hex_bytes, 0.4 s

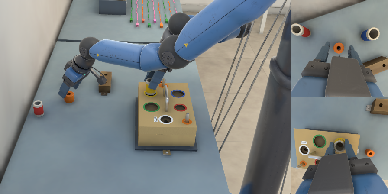R 46 697 1132, -37 92 -11, -29 0 96, 35. L -251 777 1193, -42 88 23, 48 0 88, 62. Base. Camera 827, 2 56 83, 100 -4 0

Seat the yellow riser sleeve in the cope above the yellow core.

7D580285A800800800FFF7CD800863800800800577800800800
